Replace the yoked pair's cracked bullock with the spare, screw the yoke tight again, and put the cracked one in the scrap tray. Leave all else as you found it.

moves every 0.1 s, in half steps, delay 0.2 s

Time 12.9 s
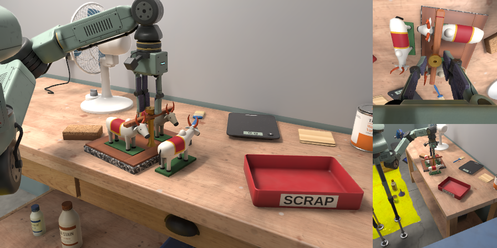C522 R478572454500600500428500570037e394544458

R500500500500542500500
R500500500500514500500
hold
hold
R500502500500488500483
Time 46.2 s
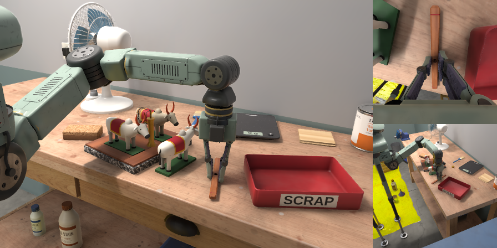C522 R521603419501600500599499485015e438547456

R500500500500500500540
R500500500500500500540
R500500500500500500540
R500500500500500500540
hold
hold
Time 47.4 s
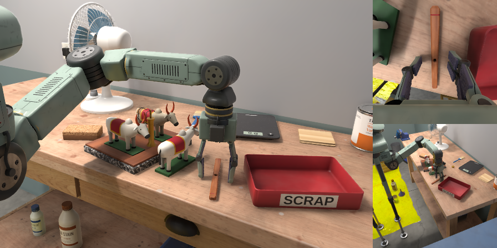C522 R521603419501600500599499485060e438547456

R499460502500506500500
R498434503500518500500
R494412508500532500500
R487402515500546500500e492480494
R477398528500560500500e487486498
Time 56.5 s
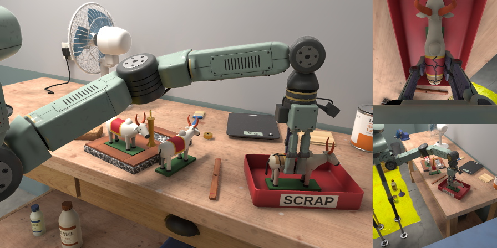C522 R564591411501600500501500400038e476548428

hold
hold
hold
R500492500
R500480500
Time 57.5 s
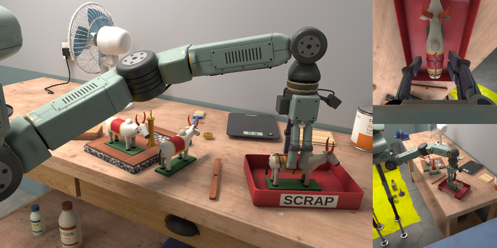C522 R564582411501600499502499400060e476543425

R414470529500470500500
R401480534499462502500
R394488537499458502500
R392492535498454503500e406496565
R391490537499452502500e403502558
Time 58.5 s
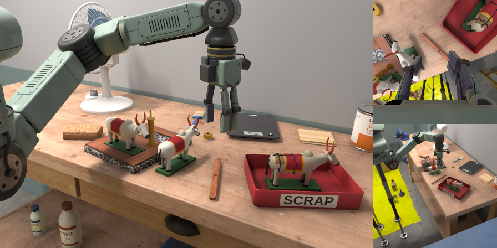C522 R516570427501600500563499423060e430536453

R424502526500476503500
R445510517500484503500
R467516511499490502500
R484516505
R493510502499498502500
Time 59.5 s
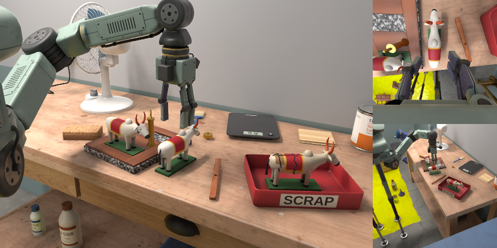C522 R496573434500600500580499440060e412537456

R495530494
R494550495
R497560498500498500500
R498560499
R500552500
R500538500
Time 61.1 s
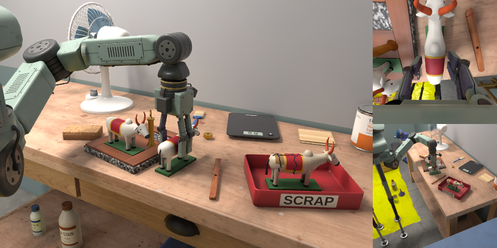C522 R495592433500600500580499440053e409545460

R500488500e502502501
R500472503500504500500
R508454513500514500500
R519442529500526500500
R533450556500540500500
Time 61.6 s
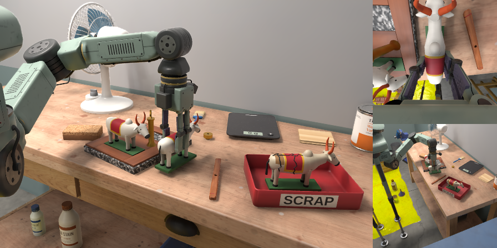C522 R495586434500600499577499437038e410544460

R547462581501554498500
R554476599501568498500
R550486601503576500500
R527494596503574500500e525500496
R497494589503572500500e497494498
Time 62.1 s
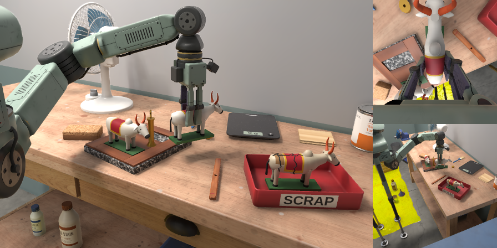C522 R507577454500600498537499407038e422547460

R456490574502572497500
R422492559502574497500e427502509
R398494542501574498500e402494503
R391494527502570501500e395488495
R402504515502558501500e404490489
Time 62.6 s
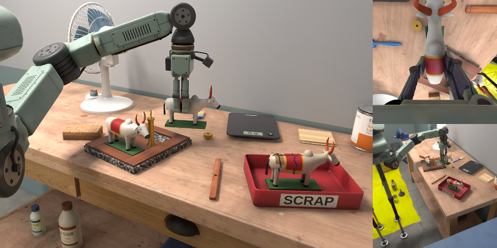C522 R494575472501600500472500404038e409546460

R417516512499544502500e420504491
R441526506499530502500
R470530503499518502500
R489526502499510502500
R497516500
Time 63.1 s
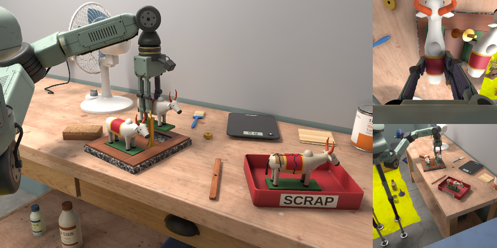C522 R475580475501600500440500420038e391548459

R500508500
R501506498
hold
hold
hold
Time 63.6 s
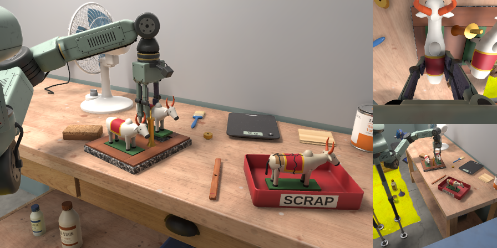C522 R475583475500600499438500421038e390550460

R498508499e494496498
R498518499e491494496
R498522499e491492496
R500518500e494492495
R499512502e495492496
hold
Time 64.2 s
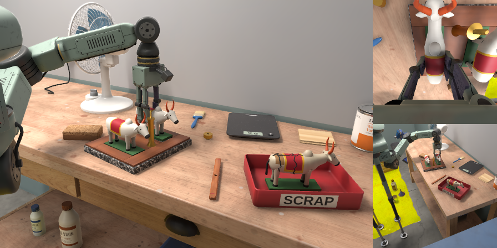C522 R475586475500600499438500421038e389548459

hold
hold
R500504500500500500522
hold
hold
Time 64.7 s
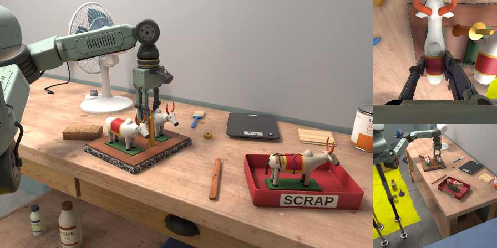C522 R475587475500600499438500421039e388547458

hold
hold
hold
R500492500
R500480500
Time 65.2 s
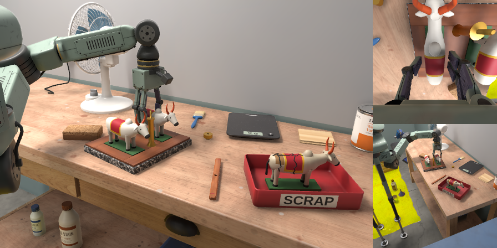C522 R475587475500600499438500421060e388548459

R500458500500498500500
R500432500500494500500
R509416491500482500500
R519416477500468500500
R537428455500452500500
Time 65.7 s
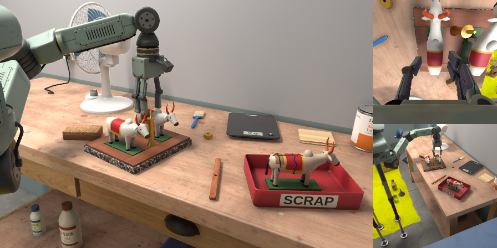C522 R475575474500600499443500418060e391541457

R554448436500440500500
R568472421500428500500e557468490
R572492414500420500500e565496503
R574508413500414500500e571512512
R574516413500408500500e569506503
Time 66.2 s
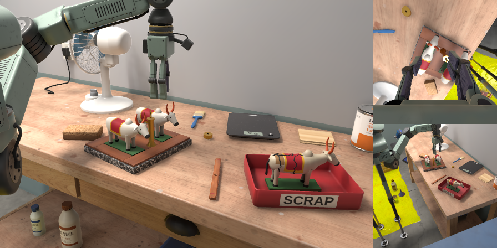C522 R489563458501600500495500400060e404531453

R574522413498406499500e573506501
R571528416498408499500e575516503
R570536417498412499500e574516500
R568546421500414500500e575518495
R561554426500420500500e571526497
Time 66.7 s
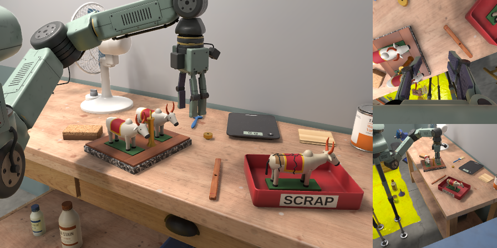C522 R508569436500600500568500427060e423534454

R556564434498428499500e564534500
R541566451498442499500e546526499
R526564467498458499500
R516554482500472500500
R506540492500482500500
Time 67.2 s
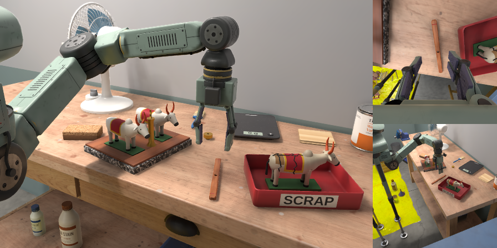C522 R521585420500600500597500477060e438540453

R502526497500490497500
R499514502500496497500
R499506502
hold
hold
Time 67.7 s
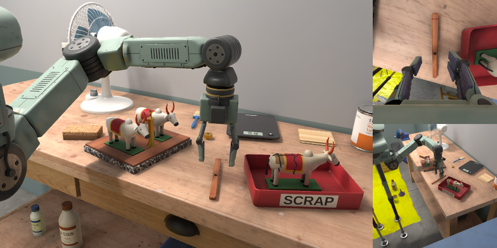C522 R521592419501600500599500485060e438542453

hold
R500514500500500500472
R502528501
R502540501
R500544500
R498538499500502500500
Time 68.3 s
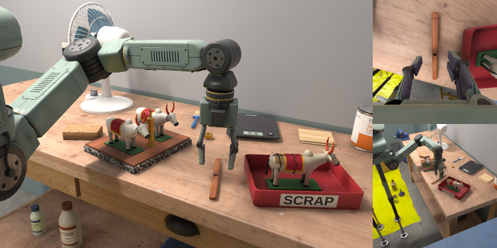C522 R522595419501600500599499485051e438544454

R500524500
R500514500
R500508500
hold
hold
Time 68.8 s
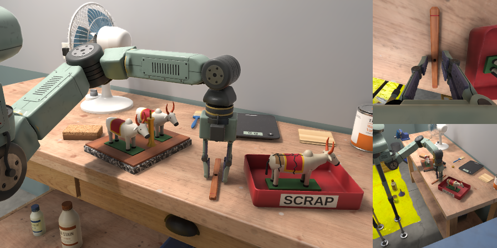C522 R521603419500600500599500484032e438546455

hold
R500500500500498500476
hold
hold
R500498500
R500488500
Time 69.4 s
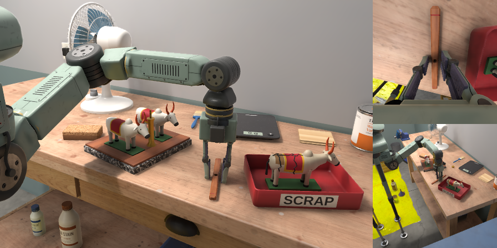C522 R521603419500600500599500485021e438546455

R500472500
R499450502500504500500
R495430504500508500500
R487410511500514500500e488474493
R476398520499518502500
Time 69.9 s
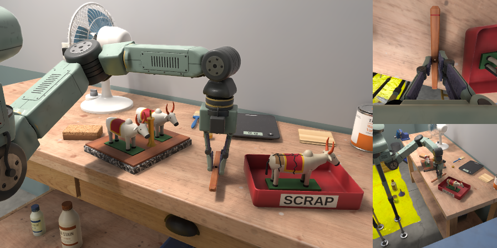C522 R521594420501600500598499483015e437542454

R462402532499520502500
R448410541500522500500
R434428553500524500500
R425444562502526501500
R417464566500526503500
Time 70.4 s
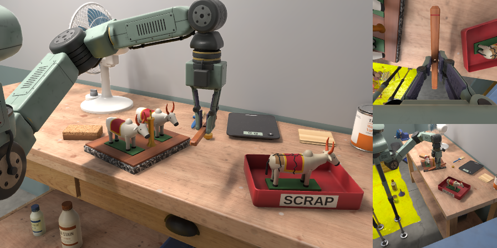C522 R510570429501600499593499464015e427536454

R412476570500524503500e424522519
R411484571499522502500
R415488569500522500500e418512507
R422496562502518501500e416498496
R435508552502512501500e431504497
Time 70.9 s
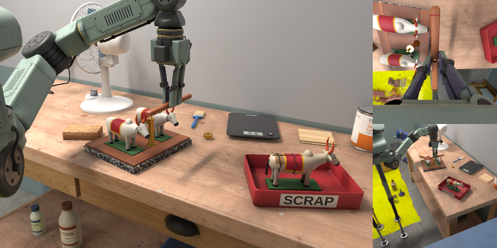C522 R488563446501600499584499445015e406540458

R457522535500508503500
R476530520499506502500
R490526507
R496518502
R500508500
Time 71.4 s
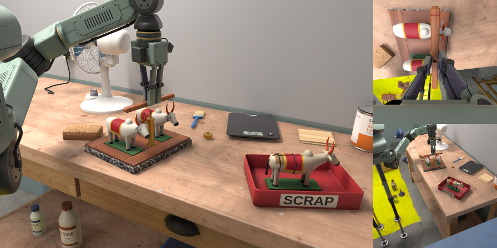C522 R478568454500600499579499439015e395543458

R500506500
hold
hold
hold
R501506498501502498500e495496496
R501514498e488492493
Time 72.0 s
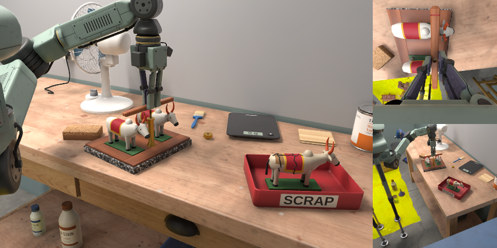C522 R477569454500600499579499439015e394544458

R500518497503502500500e486488492
R500518500e488490493
R500518500e492498497
R500518500e494506501
R500518500
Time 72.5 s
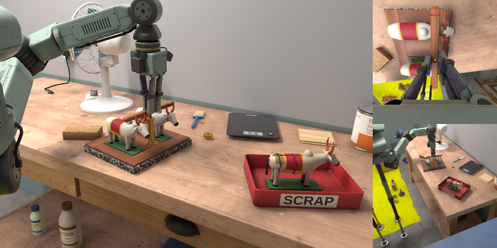C522 R478573454501600501579500438015e392542457

R500516500
R500510500
hold
hold
R500502500500500500523
hold
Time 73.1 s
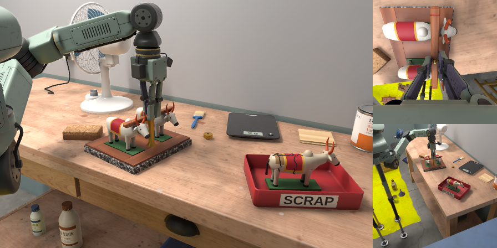C522 R478576454501600501579500438015e391543457

hold
hold
hold
hold
R500492500
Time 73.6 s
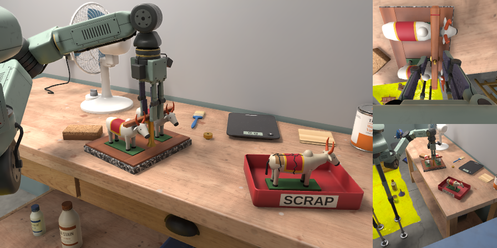C522 R478577454501600501579500438038e391543457

R500480500
R502458501500498500500
R504436501500494500500
R517430510500486500500
R537442524500478500500
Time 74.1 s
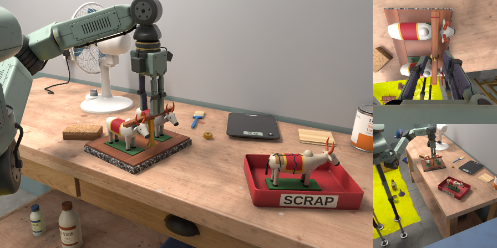C522 R478568454501600501580500440038e393539456

R561466539500470500500
R581496552500462500500
R594518561500452500500
R596534562500446500500
R591546559501444498500
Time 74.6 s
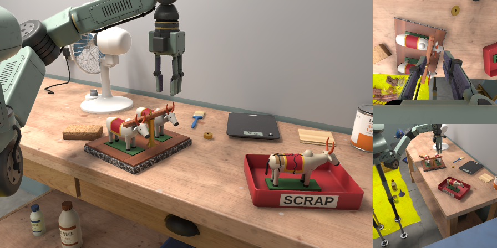C522 R494562465500600500594500466038e410533454

R589556555501444498500
R579568551501448498500
R570580543501454498500
R550582534503462500500
R533578522503470500500
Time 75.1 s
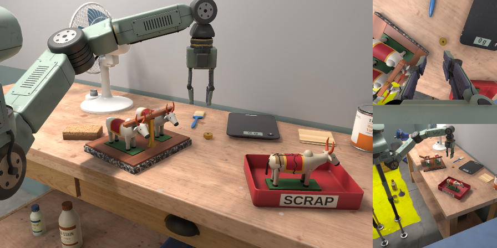C522 R515577478500600499599500512038e431539454

R519566511501480498500
R506548505501488498500
R502530501
R500512500500498500500
R500506500
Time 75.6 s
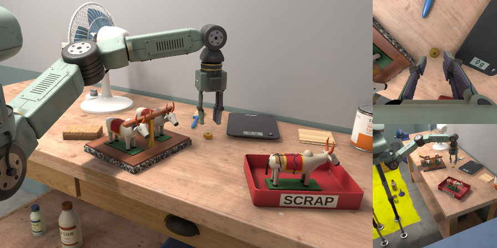C522 R520591481500600500596500528038e434545456

R500502500
hold
hold
R497512500
R497528500501500498500
R497540500
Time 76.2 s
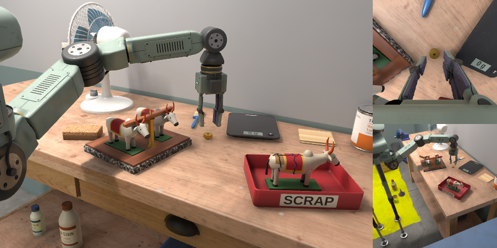C522 R520593481500600500596500528038e434545456

R500542500
R500534500
R502524501
R500514500
R500508500
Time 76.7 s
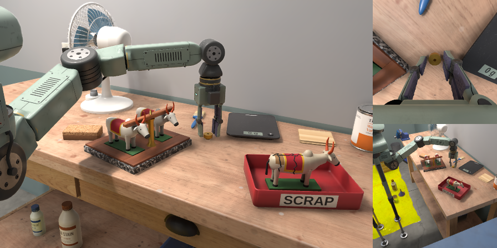C522 R520602481501600500596499528038e432549458

hold
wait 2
R500500500500500500482
R500500500499500502500
hold
R500498500
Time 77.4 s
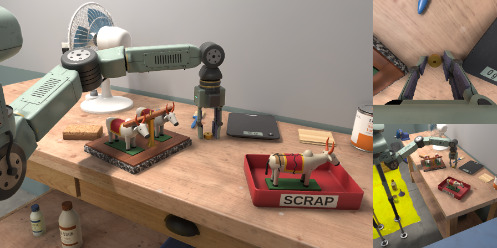C522 R520603482501600500596499528037e432549458

R498488499
R498472499500498500500
R498450499500494500492
R498430499500488500500
R492408494500480500500
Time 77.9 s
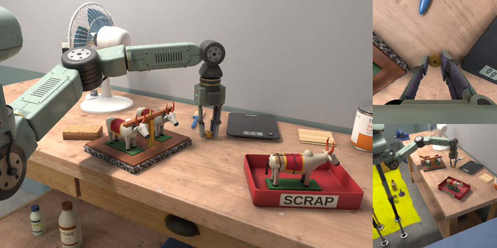C522 R520599481500600500596500529027e433547457

R484396491500474500500
R473392483500468500500
R460400476500464500500
R443414463500462500500e450464493
R427430454497462500500e432478502
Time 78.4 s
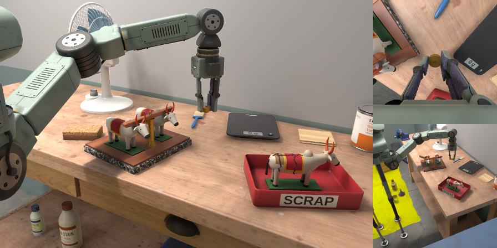C522 R515574479501600500587499550027e430534452

R414456448497460500500e416492510
R408476443499462502500e407498509
R408492440499464502500e403496504
R408498440496468502500
R419508448496474502500
